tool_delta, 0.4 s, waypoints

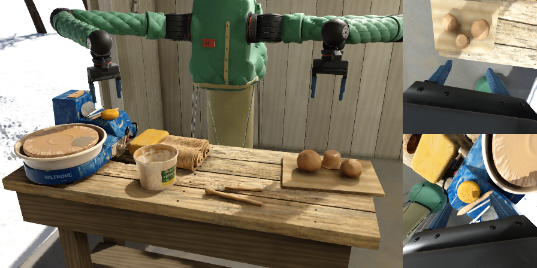R -375 429 1383, -1 100 0, -84 0 -54, 88. L 415 396 1225, -8 98 -19, -93 0 37, 79. Camera 633, -1 39 92, 100 3 0

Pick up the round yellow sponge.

R501498518500501499500 L500500500
